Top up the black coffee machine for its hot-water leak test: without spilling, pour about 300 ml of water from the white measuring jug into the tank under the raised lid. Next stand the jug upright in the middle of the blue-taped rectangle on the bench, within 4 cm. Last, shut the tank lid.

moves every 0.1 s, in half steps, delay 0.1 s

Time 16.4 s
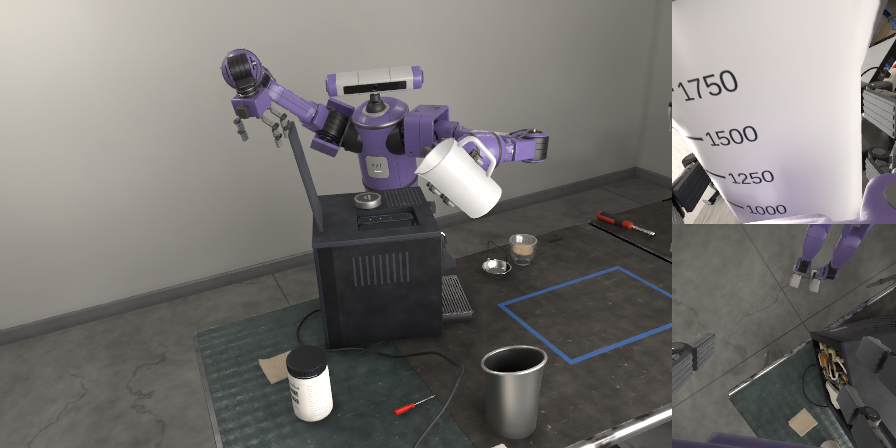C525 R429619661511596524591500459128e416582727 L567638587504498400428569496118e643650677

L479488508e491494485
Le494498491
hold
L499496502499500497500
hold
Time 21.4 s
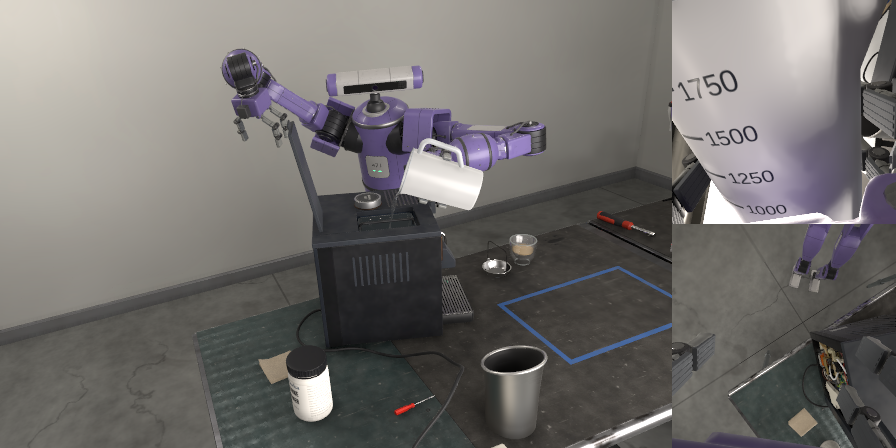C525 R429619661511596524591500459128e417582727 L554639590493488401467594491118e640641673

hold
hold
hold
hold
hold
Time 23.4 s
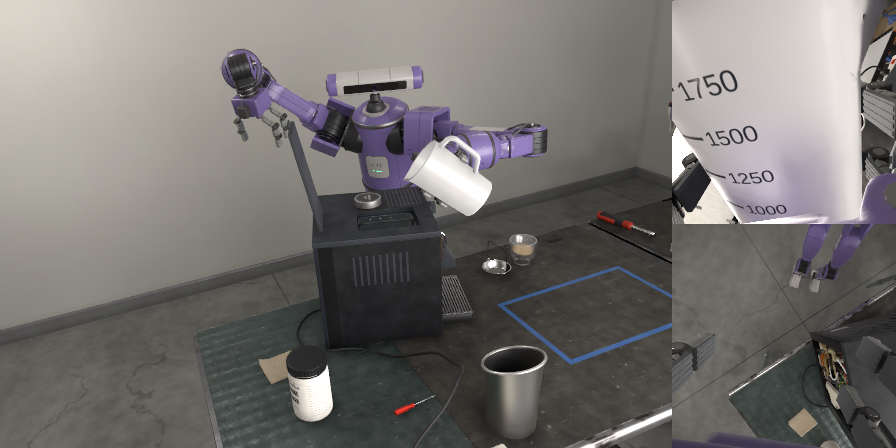C525 R429619661511596524591500459128e416582727 L561639590500495400438578496118e642644675

L501496498503496511500
L500496500500498507500
L500496500500500504500
hold
L499496502500500500500
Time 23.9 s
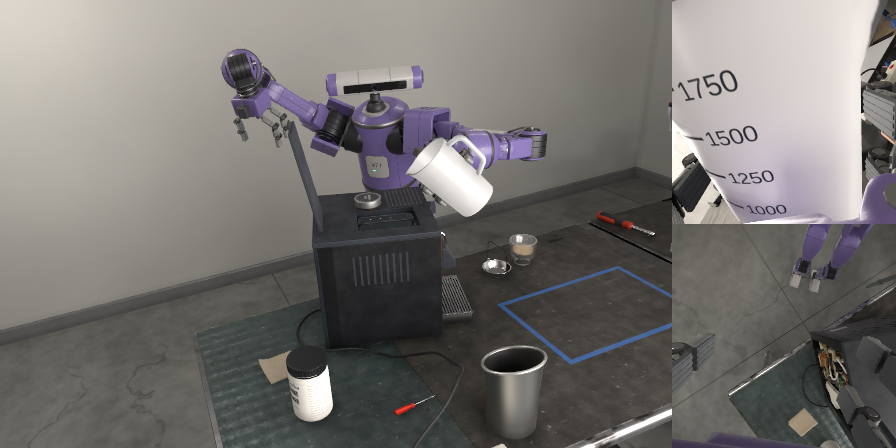C525 R429619661511596524591500459128e417582727 L562638589503498400430571496118e641647674

hold
hold
hold
hold
hold
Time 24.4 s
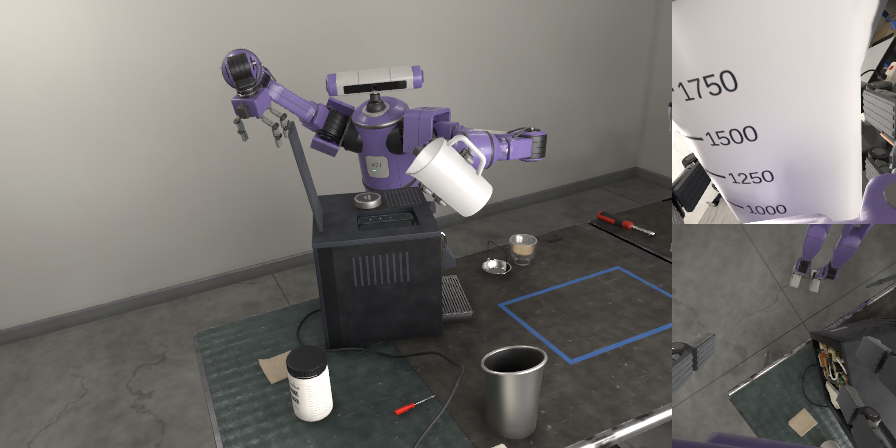C525 R429619661511596524591500459128e417582727 L562638589504498400429571496118e641647674

hold
hold
hold
hold
hold
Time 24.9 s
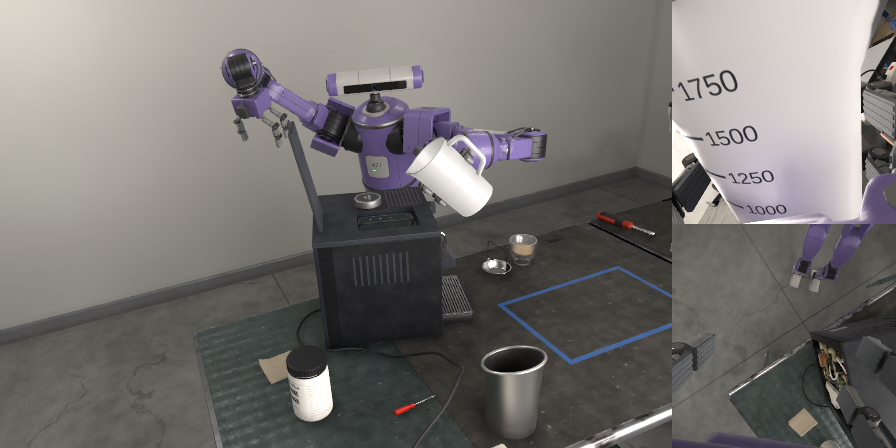C525 R429619661511596524591500459128e417582727 L562638589503498400429571496118e641647674

hold
hold
hold
hold
hold
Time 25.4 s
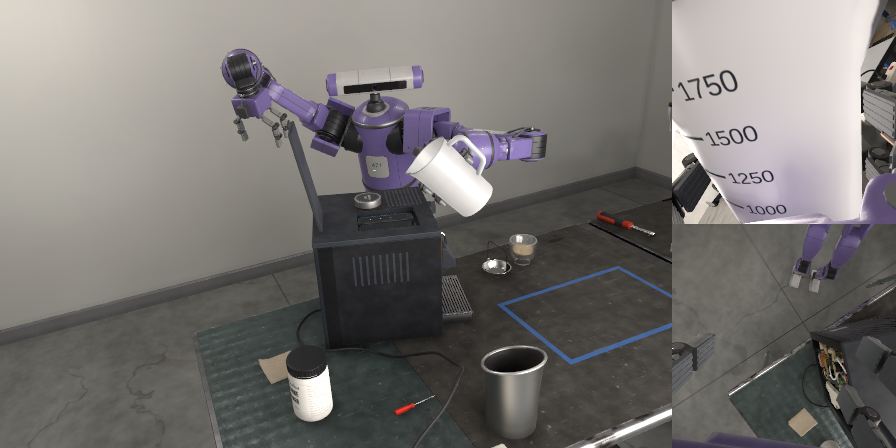C525 R429619661511596524591500459128e417582727 L562638589503498400429571496118e641647674

hold
hold
hold
hold
hold
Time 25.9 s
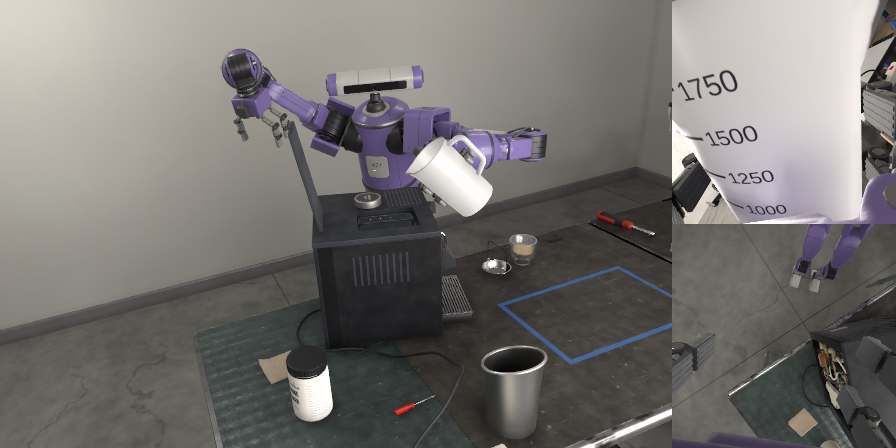C525 R429619661511596524591500459128e417582727 L562638589503498400429571496118e641647674

hold
hold
hold
hold
hold
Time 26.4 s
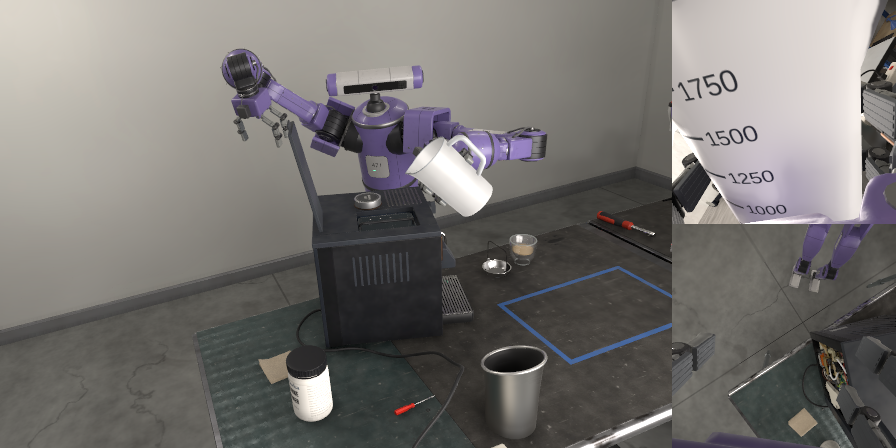C525 R429619661511596524591500459128e417582727 L562638589503498400429571496118e641647674

hold
hold
hold
hold
hold
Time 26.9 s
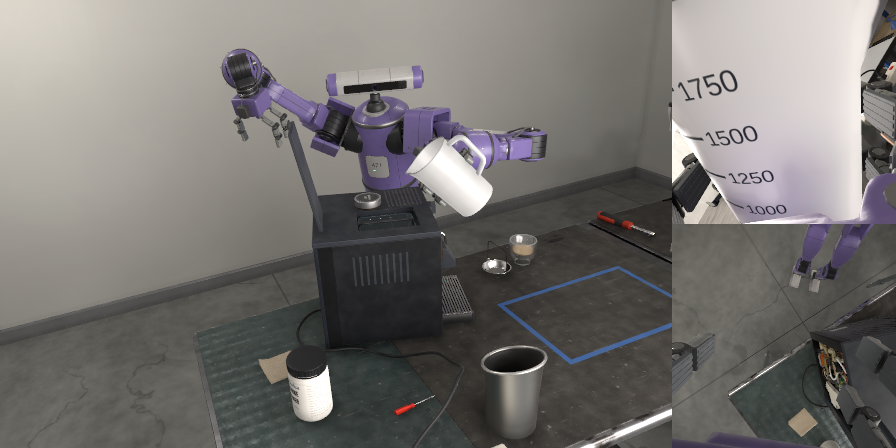C525 R429619661511596524591500459128e417582727 L562638589503498400429571496118e641647674

hold
hold
hold
hold
hold
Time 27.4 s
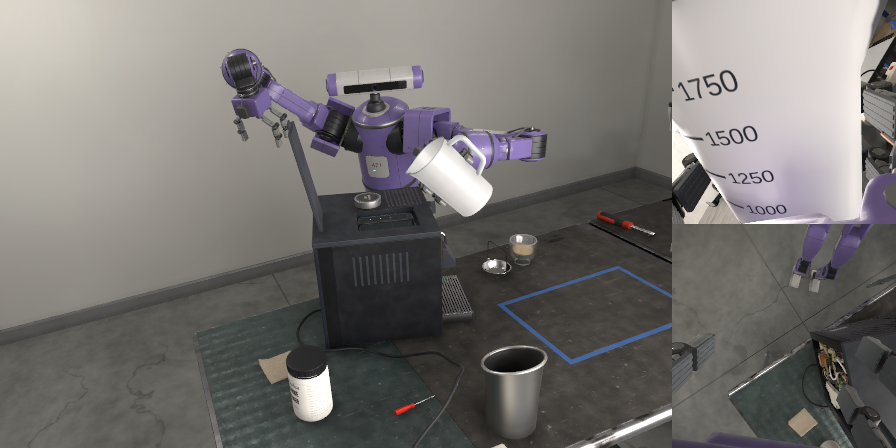C525 R429619661511596524591500459128e417582727 L562638589503498400429571496118e641647674

hold
hold
hold
hold
hold
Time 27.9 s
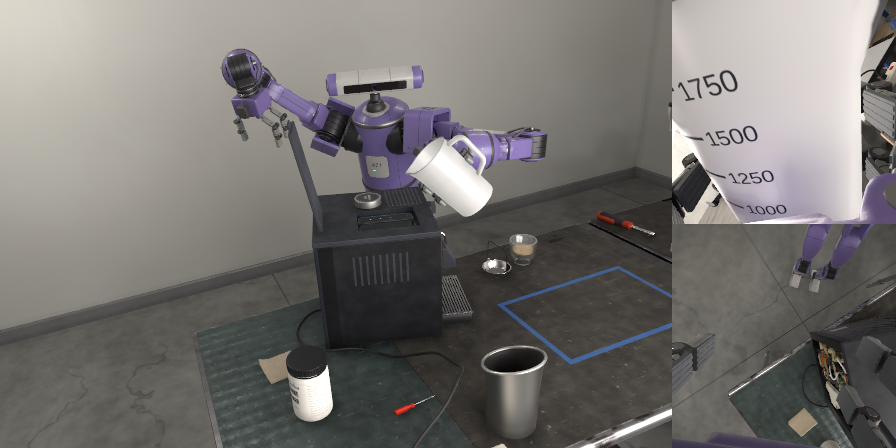C525 R429619661511596524591500459128e417582727 L562638589503498400429571496118e641647674

hold
hold
hold
hold
hold
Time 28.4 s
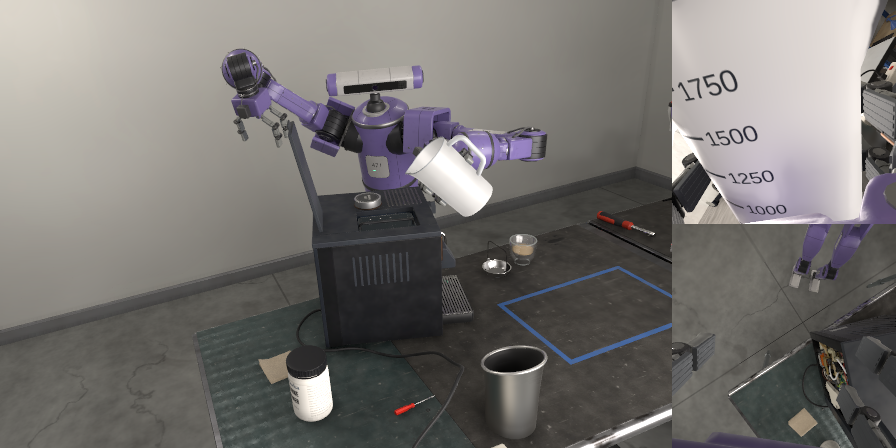C525 R429619661511596524591500459128e417582727 L562638589503498400429571496118e641647674

hold
hold
hold
hold
hold
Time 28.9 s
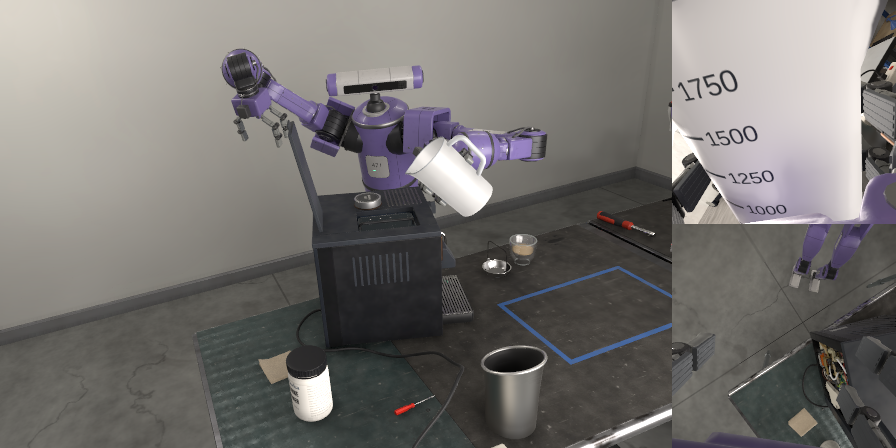C525 R429619661511596524591500459128e417582727 L562638589503498400429571496118e641647674

hold
hold
hold
hold
hold
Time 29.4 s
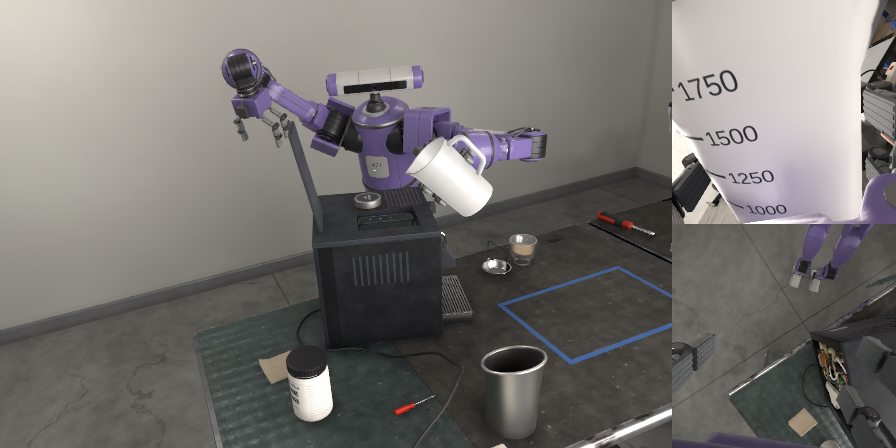C525 R429619661511596524591500459128e417582727 L562638589503498400429571496118e641647674

hold
hold
hold
hold
hold
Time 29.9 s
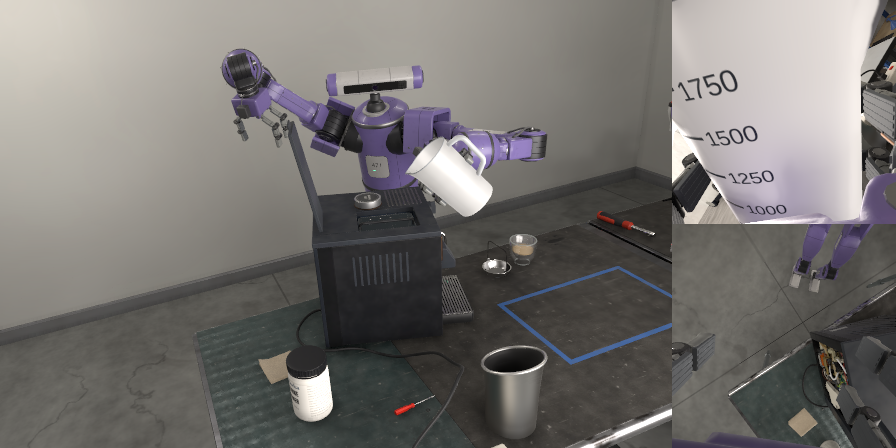C525 R429619661511596524591500459128e417582727 L562638589503498400429571496118e641647674

hold
hold
hold
hold
hold
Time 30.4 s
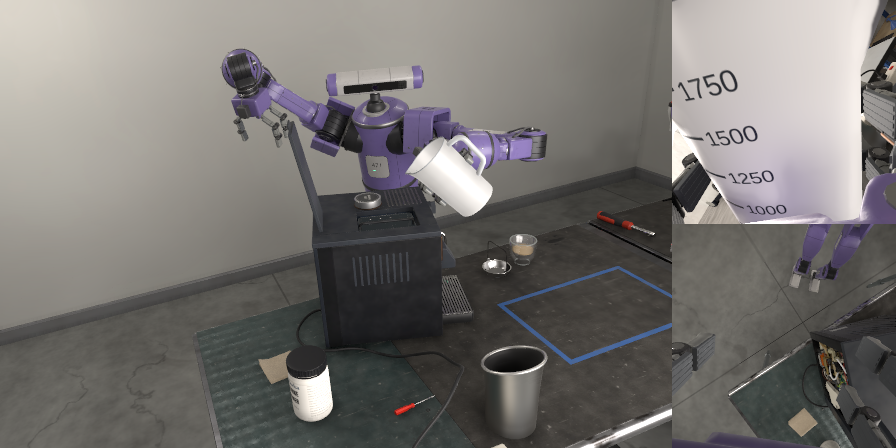C525 R429619661511596524591500459128e417582727 L562638589503498400429571496118e641647674

hold
hold
hold
hold
hold
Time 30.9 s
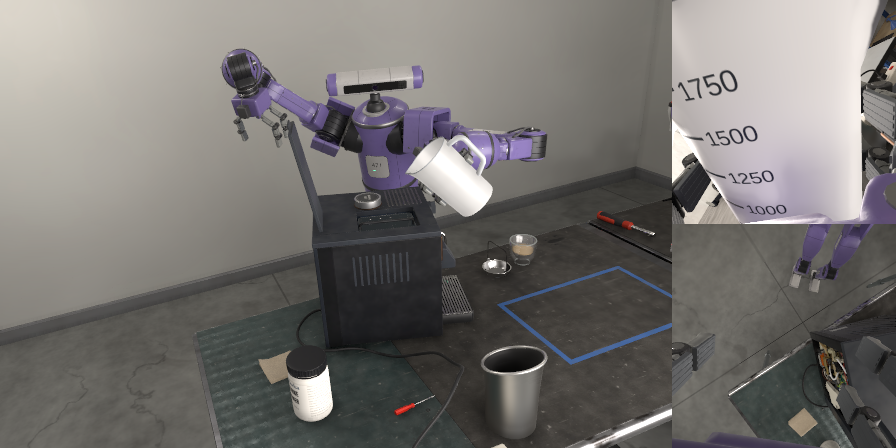C525 R429619661511596524591500459128e417582727 L562638589503498400429571496118e641647674

hold
hold
hold
hold
hold
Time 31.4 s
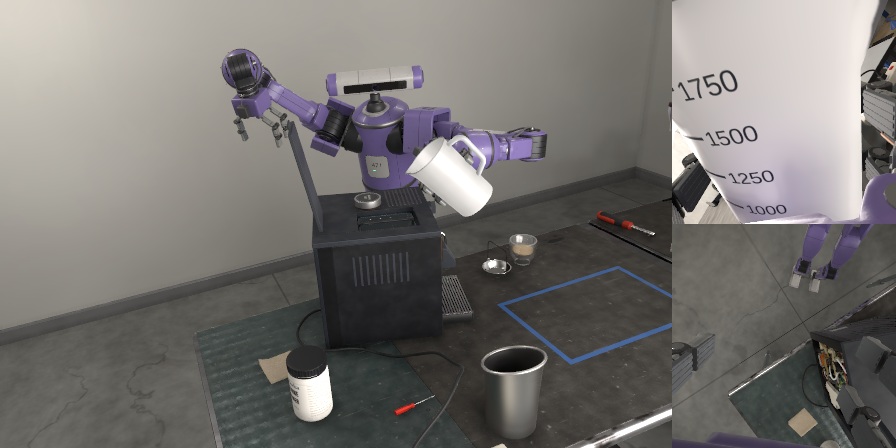C525 R429619661511596524591500459128e417582727 L562638589503498400429571496118e641647674

hold
hold
hold
hold
hold
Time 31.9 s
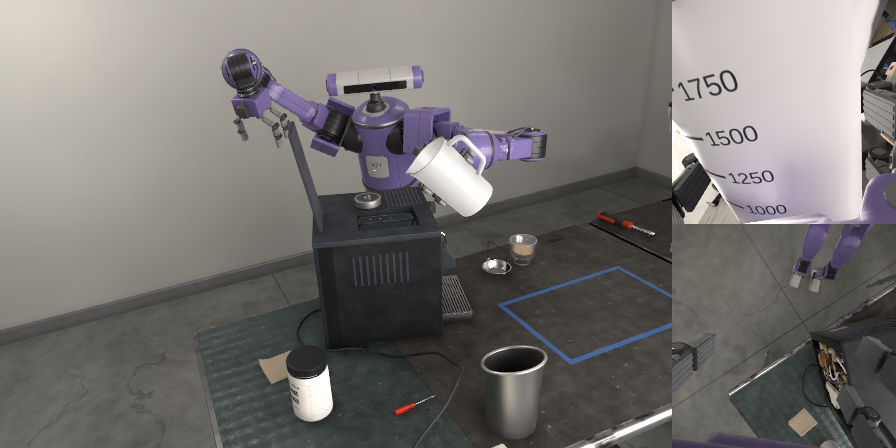C525 R429619661511596524591500459128e417582727 L562638589503498400429571496118e641647674

hold
hold
hold
hold
hold
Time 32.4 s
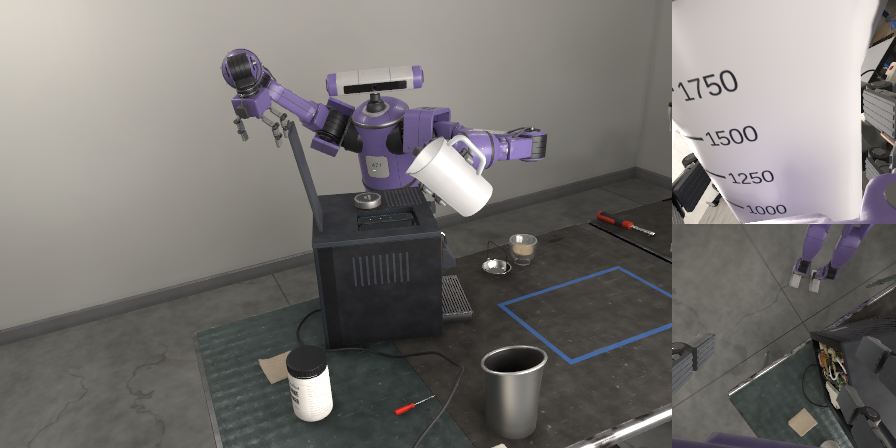C525 R429619661511596524591500459128e417582727 L562638589503498400429571496118e641647674

hold
hold
hold
hold
hold
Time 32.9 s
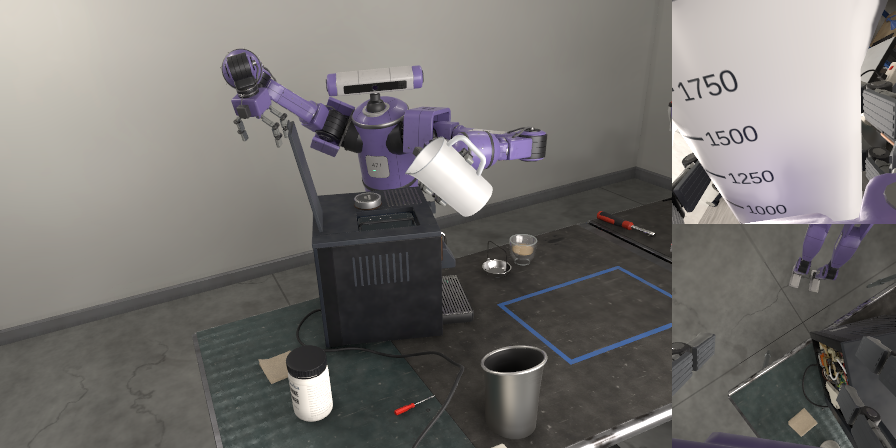C525 R429619661511596524591500459128e417582727 L562638589503498400429571496118e641647674

hold
hold
hold
R501498498497504501495 L507500500501498498500
R504498498495510504490 L516504501500498500500
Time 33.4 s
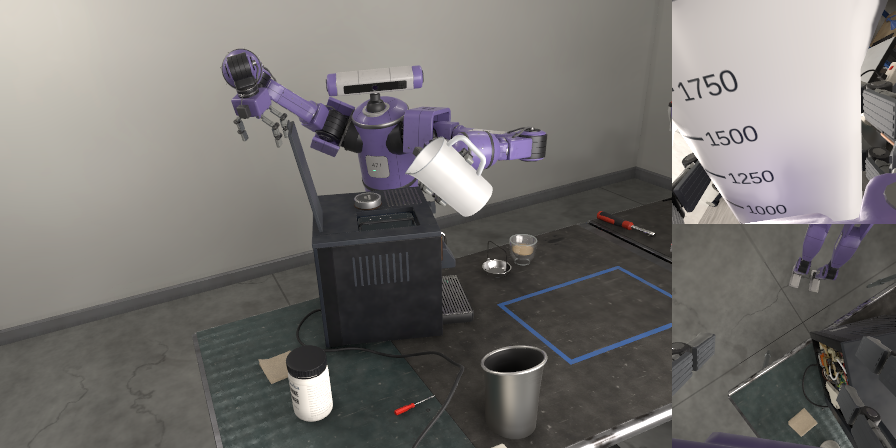C525 R429619661511596524591500459128e417582727 L562638589503498400429571496118e641647674

R505498496494514506500 L526508500501498503500
R509498494491518506484 L535512500500498507500
R510498492489524507500 L545516500500498512500e523536538
R511498490486528508482 L553522498499498516500
R512498489484530507500 L561526496499498521500
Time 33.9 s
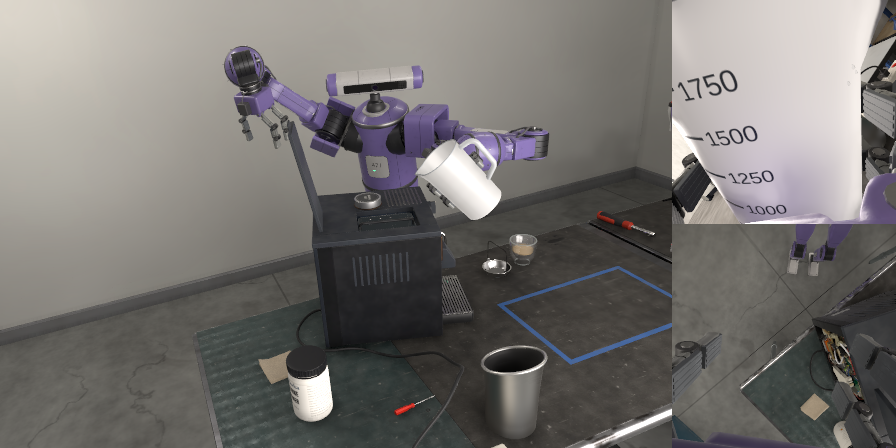C525 R430618659509598516584501445112e416580730 L570641588505499400425566496118e645650680

R513494487482532506495e501484529 L570526494500498526500
R513496487482532506500 L579532495501500529500
R513496487482532503495 L584536493500500531500
R513498487483534501500 L589542494501500533500
R511496486483534501495 L587544493502502534500
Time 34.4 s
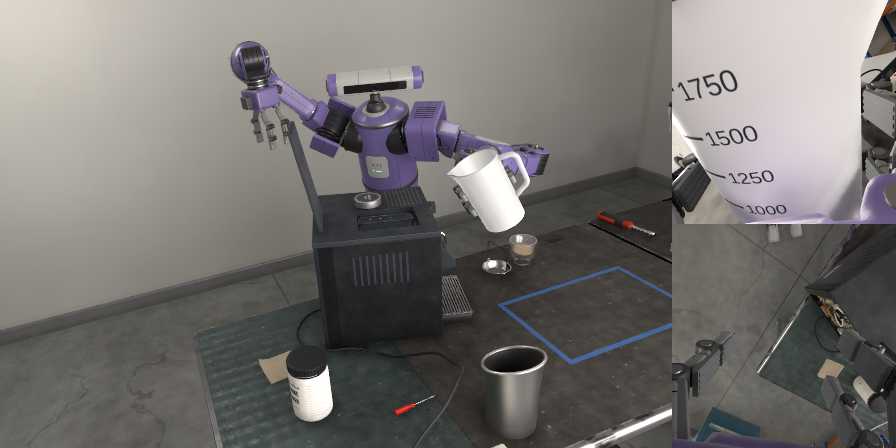C525 R434618655506600498564495423096e416577737 L590650586505501400411544496118e651671699

R513496487482532498500 L590546492502502532500e498556572
R514496490480532497495 L591548493503502530500
R512496489482532496500e489504521 L589550494502502527500
R513496487483532494495e487508518 L586550494502504523500
R511498486483532494500e485510517 L586554494503504518500
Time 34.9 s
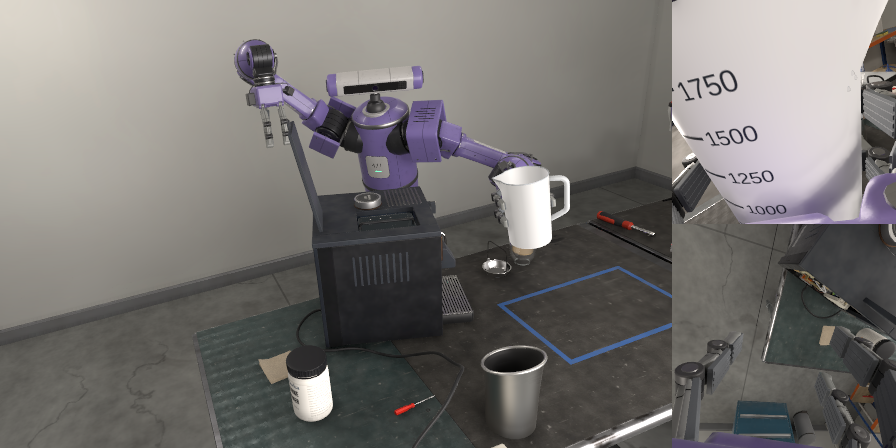C525 R438617651503598480536480409086e415576743 L615664584501504400401515499118e651684718

R511496486481532493495e483512516 L586552494502504513500
R510496487480530490500 L585558496500506507500
R512496489481530488495 L582558497501506503500
R513494487481530488500 L581560498503506499500
R513498487482530487495e486514508 L577564501503508499500
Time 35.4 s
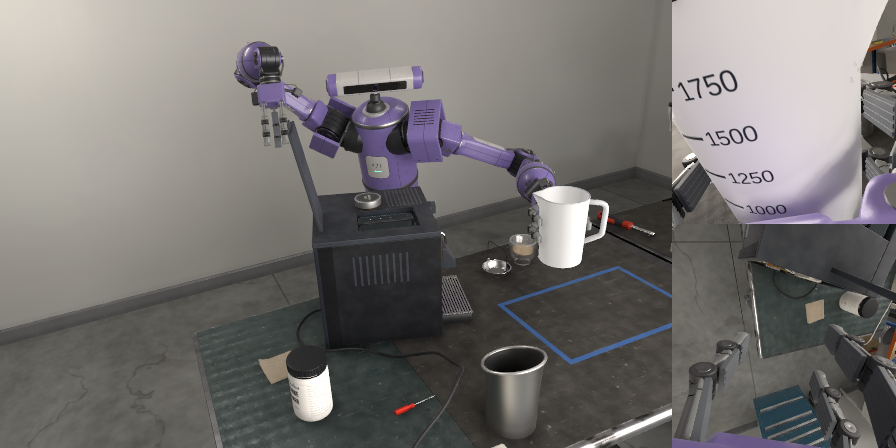C525 R441616647502593462505462408070e411579748 L639680582495504400400504505118e653682727

R512498489482530484500 L574568501501508498500
R510496487482528484495 L569568503501508498500
R512494489482528484500 L560564506502508501500
R512496489480526483495 L553562509502508501500
R512496489481524481500 L543558510501508498500
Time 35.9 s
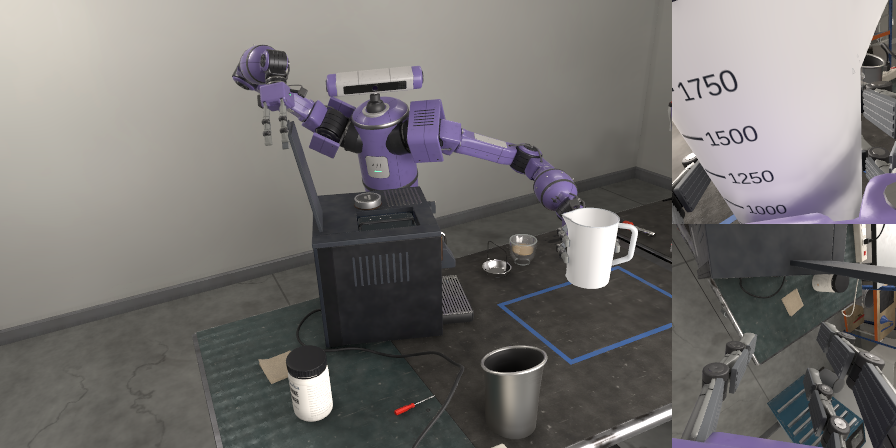C525 R444615643501584446474448418060e408581751 L659699583486505401401504514118e654677725

R509498489486522482495 L532552508501506498500e497504475
R508498491486520484500e493508503 L524542508500504500500
R507498493487516487495e491510506 L517534506500504500500
R503500495492512490500e497504505 L512528507503504499500
R504494498494508491500 L507514504
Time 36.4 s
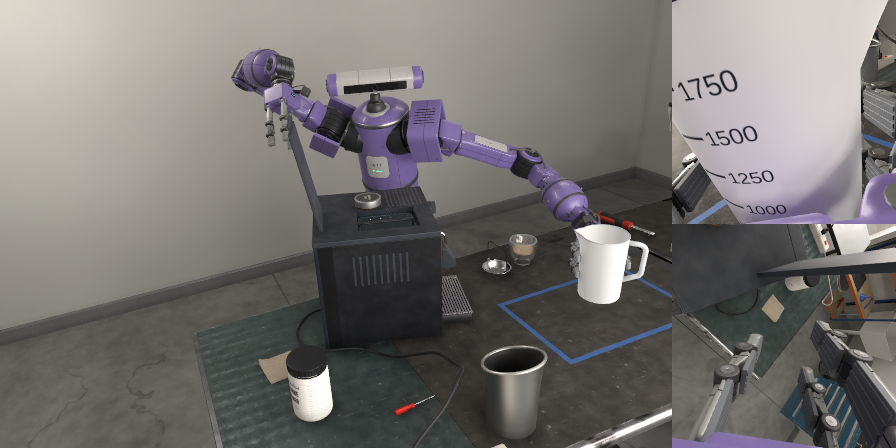C525 R447615640501575434451443434044e406583754 L668713585480505402402504521118e653679719

L504508505
hold
hold
hold
hold
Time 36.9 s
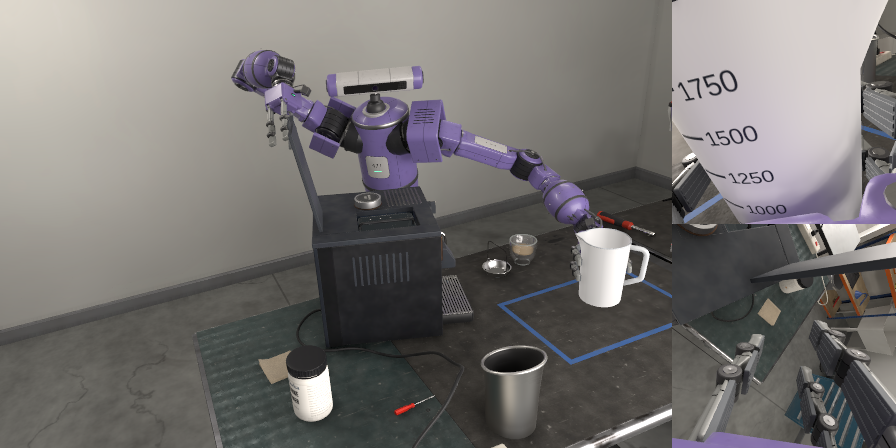C525 R448614640502573432446443438044e406583755 L669716586479506402402504521118e652680718

hold
hold
hold
hold
hold
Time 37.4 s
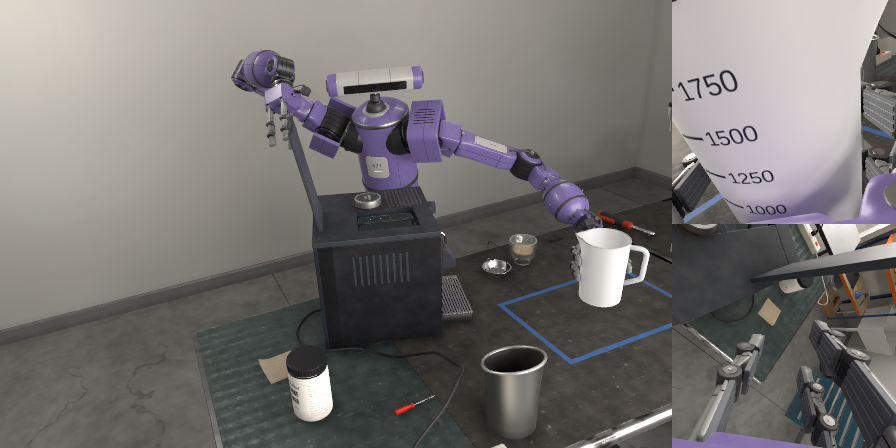C525 R448614640502573432446443437044e406583755 L669716586479506402402504521118e652680718

hold
hold
hold
hold
hold
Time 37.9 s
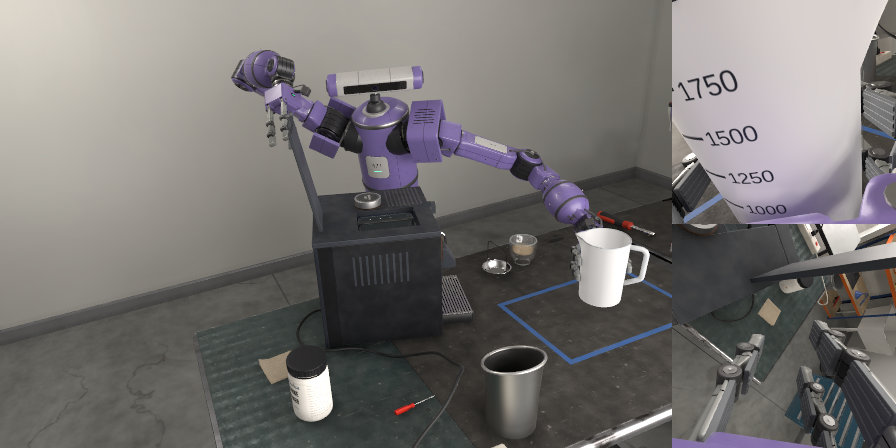C525 R448614640502573432446443437044e406583755 L669716586479506402402504521118e652680718

hold
hold
hold
hold
hold
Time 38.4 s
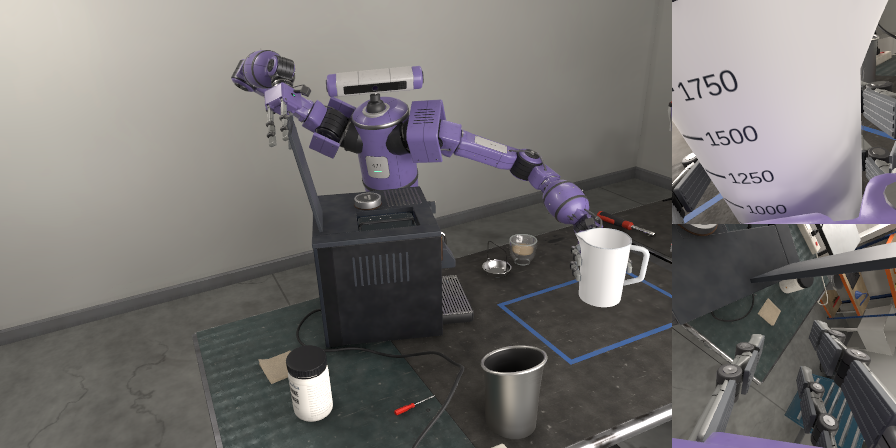C525 R448614640502573432446443437044e406583755 L669716586479506402402504521118e652680718

hold
hold
hold
hold
hold
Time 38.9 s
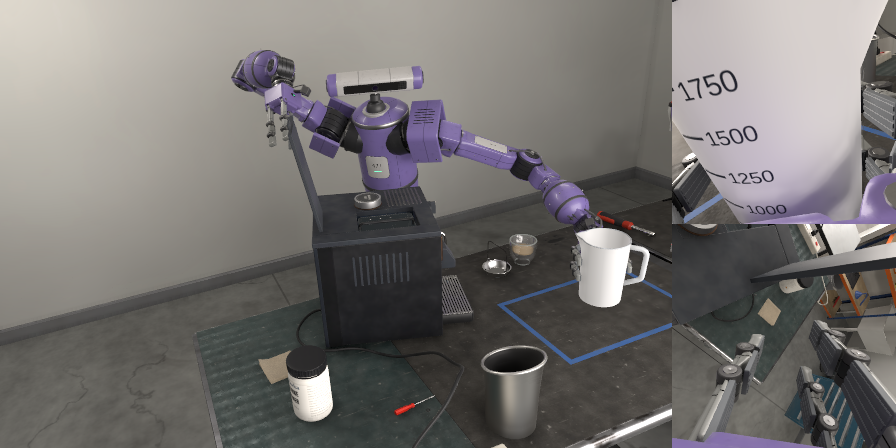C525 R448614640502573432446443437044e406583755 L669716586479506402402504521118e652680718

hold
hold
hold
hold
hold
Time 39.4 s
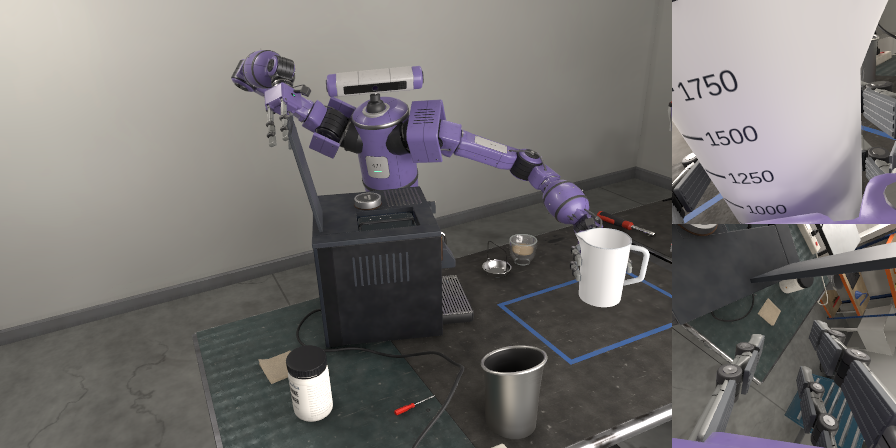C525 R448614640502573432446443437044e406583755 L669716586479506402402504521118e652680718

hold
hold
hold
hold
hold
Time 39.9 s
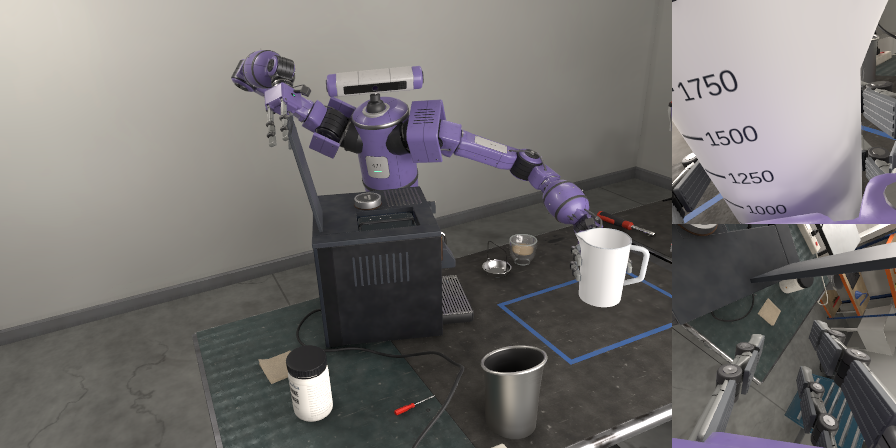C525 R448614640502573432446443437044e406583755 L669716586479506402402504521118e652680718

hold
hold
hold
hold
hold
